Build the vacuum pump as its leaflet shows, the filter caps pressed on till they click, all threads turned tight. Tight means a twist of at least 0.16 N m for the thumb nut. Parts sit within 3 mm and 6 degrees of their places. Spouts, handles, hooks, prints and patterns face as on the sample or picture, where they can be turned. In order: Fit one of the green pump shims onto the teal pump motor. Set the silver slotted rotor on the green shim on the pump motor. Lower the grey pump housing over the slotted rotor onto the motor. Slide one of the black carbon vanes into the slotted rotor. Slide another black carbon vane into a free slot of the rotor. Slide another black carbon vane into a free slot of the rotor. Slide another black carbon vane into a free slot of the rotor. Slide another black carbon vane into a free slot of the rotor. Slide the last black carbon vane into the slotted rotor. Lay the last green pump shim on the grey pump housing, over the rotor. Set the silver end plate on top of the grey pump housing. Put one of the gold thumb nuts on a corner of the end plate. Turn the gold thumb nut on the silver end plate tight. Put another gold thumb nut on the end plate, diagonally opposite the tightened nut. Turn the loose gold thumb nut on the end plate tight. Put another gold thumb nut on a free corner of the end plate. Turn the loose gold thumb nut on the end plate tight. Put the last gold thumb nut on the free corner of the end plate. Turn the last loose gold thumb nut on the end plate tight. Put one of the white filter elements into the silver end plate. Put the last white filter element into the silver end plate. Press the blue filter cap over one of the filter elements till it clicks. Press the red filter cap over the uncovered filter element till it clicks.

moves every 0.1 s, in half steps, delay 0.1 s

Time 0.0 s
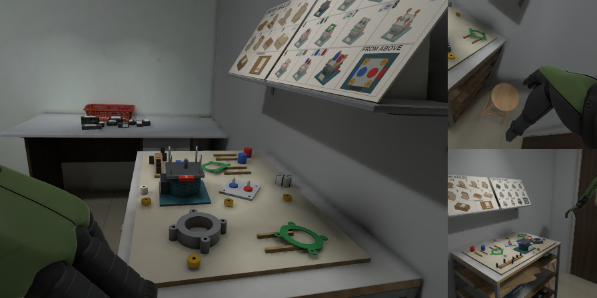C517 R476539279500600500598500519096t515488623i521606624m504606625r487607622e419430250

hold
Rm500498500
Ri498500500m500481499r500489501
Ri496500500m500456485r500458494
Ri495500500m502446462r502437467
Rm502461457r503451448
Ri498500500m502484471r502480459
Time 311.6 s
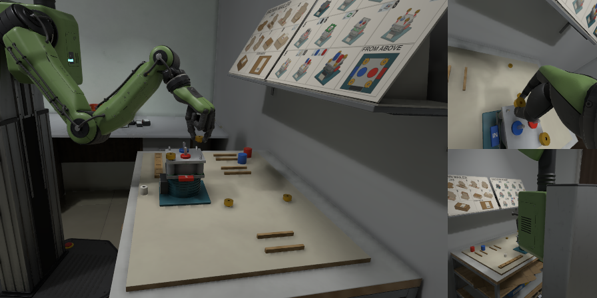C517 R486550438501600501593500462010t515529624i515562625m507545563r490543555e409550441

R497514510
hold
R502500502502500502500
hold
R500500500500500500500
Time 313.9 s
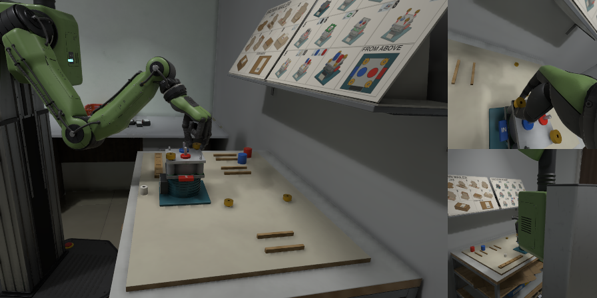C517 R486555439502600500594498465013t515527624i515564625m507545563r490543555e405553442

Rt500496500i500504500
Rt500497500m500500501r500500501
Rt501500500i500503500m500499505r500498505
Rt500501500m500498507r500499505
Rm500499507r500499505
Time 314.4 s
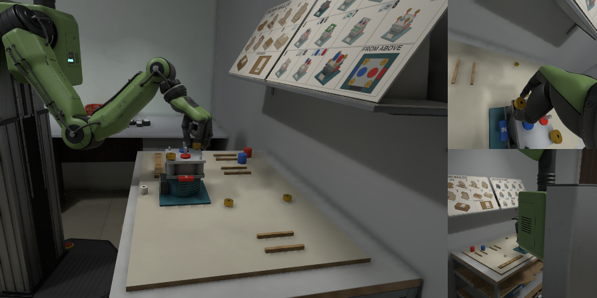C517 R486556439502600500594498465017t515524624i515569626m507544568r490541560e405554442

R497500508500498500500m499500505r500499505
R487496529502494502500r500499505
R482494530504494504500m500500502
R490496501500500502500m500500502
R495500475496506502500
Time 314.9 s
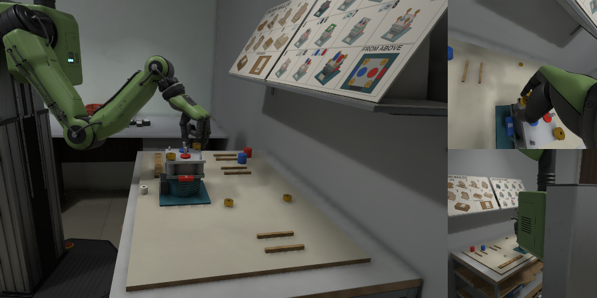C517 R484555442500600501594500467018t515525624i515573626m506543573r490540566e405554443

R484500466496508502500i500496499
R488500466496508500500i499494499
R520500470
R542498483
R533500510502496500500i501500500
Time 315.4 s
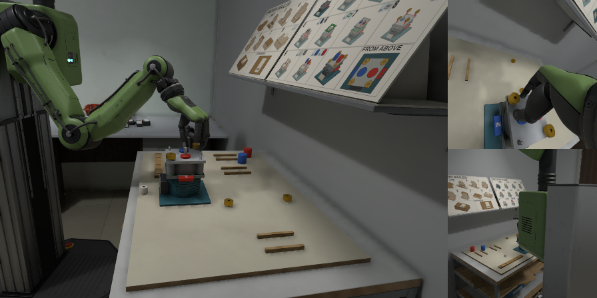C517 R486555435500600498593499463017t516524624i515568625m506543574r490540566e406552439

R517502530504492500500i500501500
R514500536504492498500
R508500535504494498500t507504500
R480500530502496498500t507508500
R458502515
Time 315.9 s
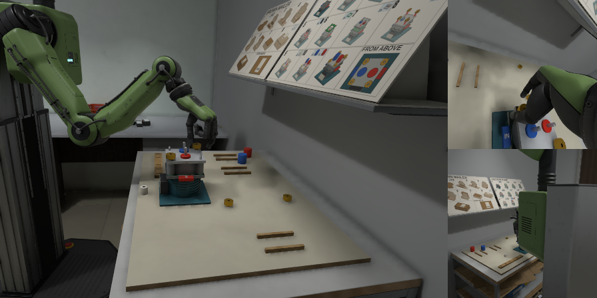C517 R487555443500600502595500469017t516524624i515569625m506543574r490540566e407553445

R469500488498504500500t500501500
R485498470496508502500t499499500
R484500464496510502500
R490500467496508502500t499499500i500494499
R520500470
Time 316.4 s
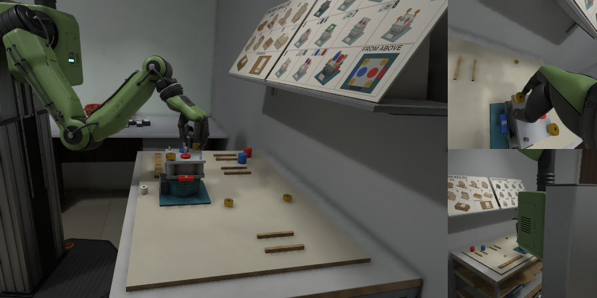C517 R482555437500600499593500463017t516525624i515571625m506543574r490540566e403554440

R542498483
R531500510502496500500i499500500
R517502530504494498500i500501500
R514500536506492499500
R508500535504492498500t505505500
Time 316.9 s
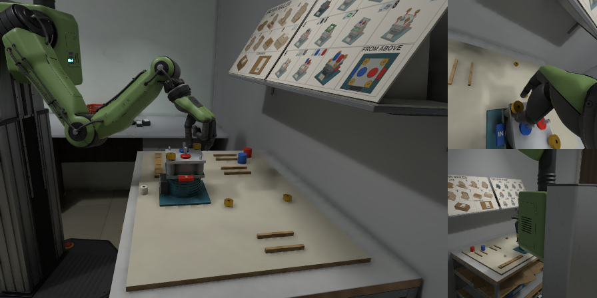C517 R488555439500600501594501467023t511519625i515569625m506543574r490540566e408552443

R480500530t506507499
R458502515
R469500488498504500500t500501500
R485498470496508502500t499499500
R486502466496508502500t499499501i499498500
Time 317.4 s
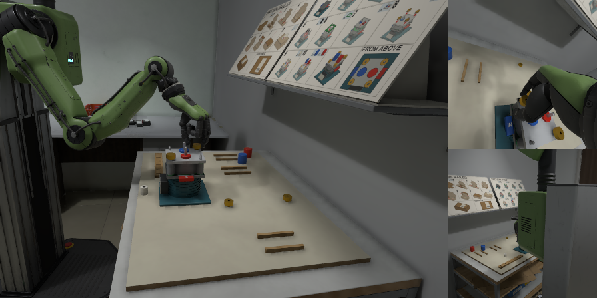C517 R483555441500600500594500466019t516525624i516574626m506543574r490540566e404554442

R490502467496508502500i499494500
R518500470i499493499
R540498482i500497500
R533500510502496500500
R517500530504492498500i500501500
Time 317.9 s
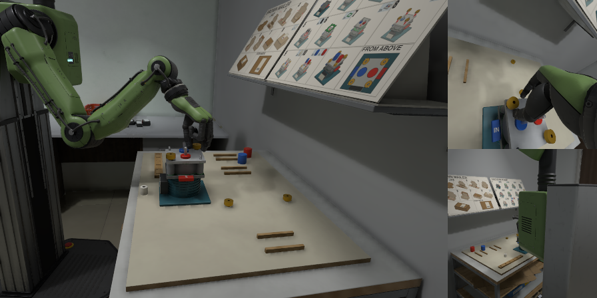C517 R488556436499600499594501465020t511521625i515569626m506543574r490540566e407552440

R516498536504492498500
R508500535504494498500t505505499
R479500530502496498500t505507499
R458502515
R469500488498504500500t500501500
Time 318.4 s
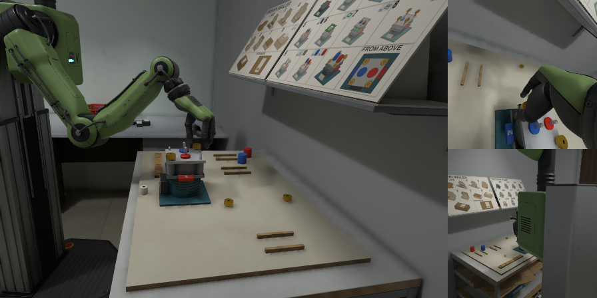C517 R485556443500600501595500469017t516525624i515569625m506543574r490540566e405554444

R485498470496508502500t499499500
R486502466496508502500
R490502467496508502500i500494499
R518500470i500493499
R542498483
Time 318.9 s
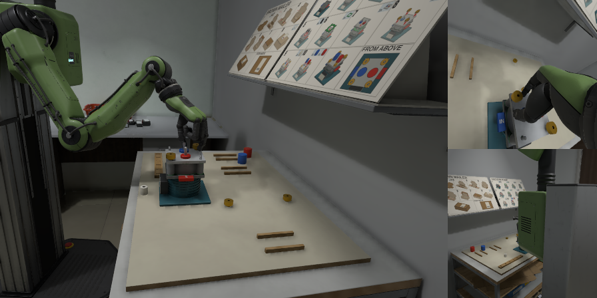C517 R485555435500600498593500463018t516523624i515569625m506543574r490540566e404553439

R533500510502496500500i500499500
R517500530504494498500i500501500
R514500536504492498500t503503500
R508500535504492498500t506506500
R479500530t506508499
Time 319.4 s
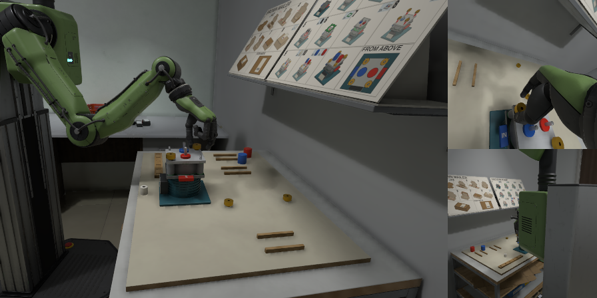C517 R489555442500600501595500468018t515523625i515569625m506543574r490540566e408552444

R458502515t503505499
R469500488498504500500t499500500
R485498470496508500500
R486502466496508502500
R487502474496506502500i499494499
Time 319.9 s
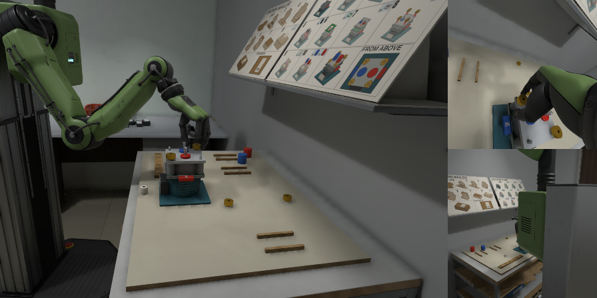C517 R483556439500600499594499465019t515525624i515574626m506543574r490540566e403555441

R509500495500500500500
R527498511502496500500i500494500
R523498513
hold
Ri500501500
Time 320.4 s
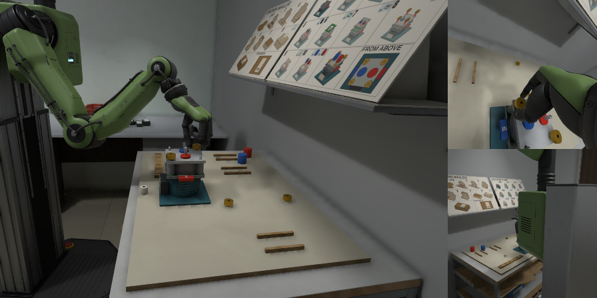C517 R486556439500600500594500466016t515525624i515567625m506543574r490540566e406553442

Ri500502500
hold
hold
R502502500
hold
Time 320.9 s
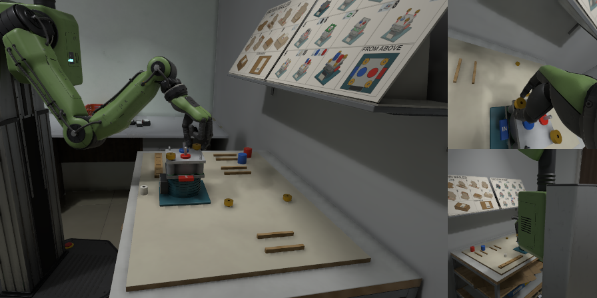C517 R486556439500600500594500466017t515525624i515569626m506544574r490540566e406553442

hold
R490498521502496500500
R482496534504494500500
R487496511500500500500
R492498481498506500500
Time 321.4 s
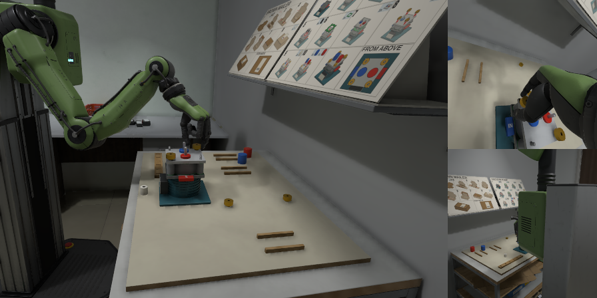C517 R483555443500600501595500468018t515525624i515572626m506544574r490540566e405554444

R488500466496508502500i500497499
R482500464496508502500
R508498469496506500500i500493499
R539498476i500494499
R538500502500498500500i500499500
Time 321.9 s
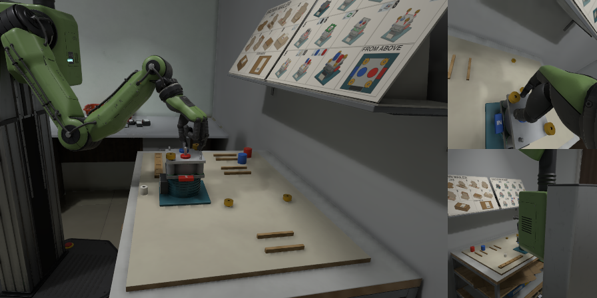C517 R485555435500600498593499462017t516524624i515568625m506543574r490540566e406552439

R519502526504494500500
R514500536504492498500i500501500
R514498536504492498500t506503500
R488500531t507506500
R459502522502498500500t506506499
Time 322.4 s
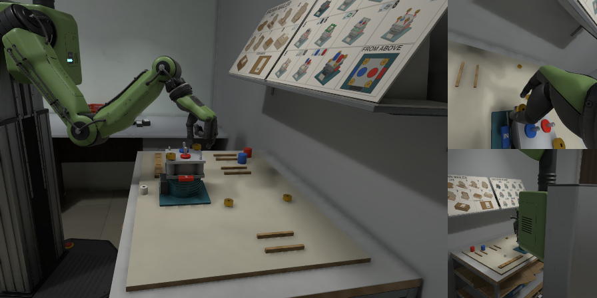C517 R488555442500600502595501468018t515523625i515569625m506543574r490540566e407552444

R462500496498502500500t501502500
R483498474496506500500t499499500
R488500466496508502500
R484500464496510502500
R502500466i498494500
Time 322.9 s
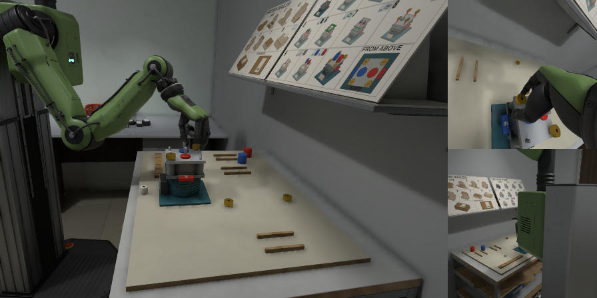C517 R482555438500600499593500464019t516524624i516573626m506543574r490540566e403554440

R529500479i499494500
R539500514502494500500i500498500
R529500544506490501500t499501500i501500500
R522498541506492499500i500501500
R515498526504494498500
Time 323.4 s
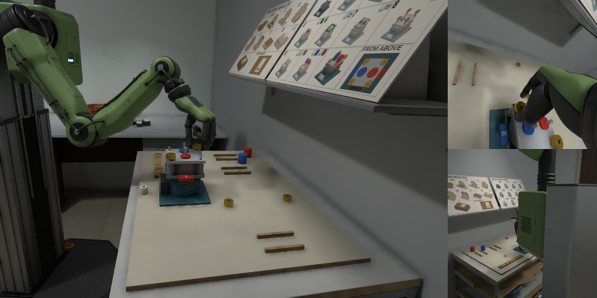C517 R489555441500600502595501467020t513521625i515569626m506543574r490540566e408552444

R490500515t504504500
R463502504500500500500t501501500
R460500479496506500500
R471498456494512499500
R478502461494510501500
